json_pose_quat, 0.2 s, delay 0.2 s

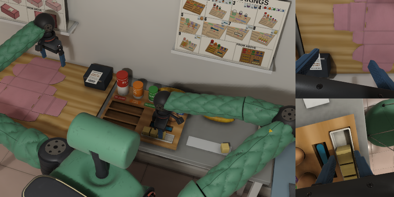R 499 20 66, 0 0 -100, -97 -23 0, 41. L 480 617 243, 0 0 -100, 0 100 0, 110. Camera -393 -442 1359, 58 35 -73, 52 -85 1
{"right": {"position": [0.499, 0.020, 0.066], "rotation": [0.001, -0.785, 0.619, 0.000], "gripper": 0.041}, "left": {"position": [0.480, 0.617, 0.243], "rotation": [0.001, 0.000, -1.000, -0.001], "gripper": 0.110}}

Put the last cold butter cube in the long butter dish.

{"right": {"position": [0.507, -0.002, 0.082], "rotation": [0.000, -0.796, 0.605, 0.000], "gripper": 0.051}}
